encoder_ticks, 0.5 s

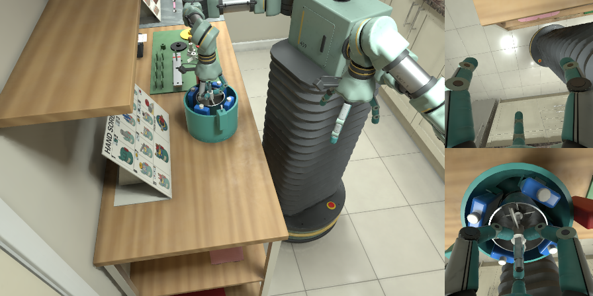R joints 87 30 -82 108 -131 120 3, 457 -107 1027, -2 0 -100, -83 -56 2, 18, tips 0 -18 131, 15 8 131, -15 8 131. L joints 100 74 -57 133 -127 161 -92, 277 347 1188, 0 0 -100, 1 -100 0, 142, tips 0 82 147, 71 -41 147, -71 -41 147. Torso joints 420. Base. Camera 838 748 1780, -29 -59 -75, -88 47 -3
3035,2387,1119,3282,558,3419,2082,18,0,-18,131,15,8,131,-15,8,131,3190,2886,1395,3562,603,3876,1002,142,0,82,147,71,-41,147,-71,-41,147,420,0,0,2048

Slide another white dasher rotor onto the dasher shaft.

3006,2390,1110,3287,539,3396,2094,4,0,-3,120,-7,-4,112,7,-5,112,3190,2886,1395,3563,602,3876,1003,142,0,82,147,71,-41,147,-71,-41,147,420,0,0,2048
